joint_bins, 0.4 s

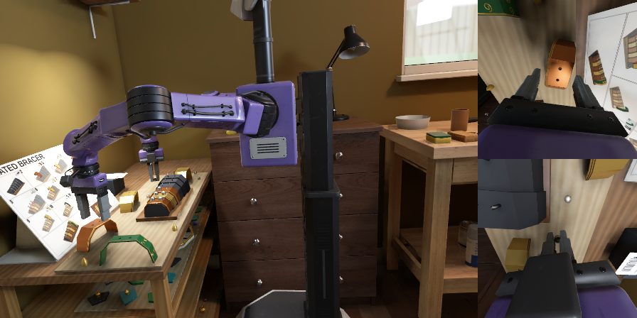R joints 93 34 75 89 -60 -91 -28, 543 -135 70, 0 1 -100, 94 33 0, 13. L joints 108 49 58 89 77 86 87, 553 292 92, 0 0 -100, 98 -22 0, 64. Torso joints 691. Base. Camera -12 1118 444, 15 -96 -24, -99 -13 -8

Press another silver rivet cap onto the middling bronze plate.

149 108 129 147 148 119 183 9 128 128 128 128 128 128 128 175 128 128 128 128
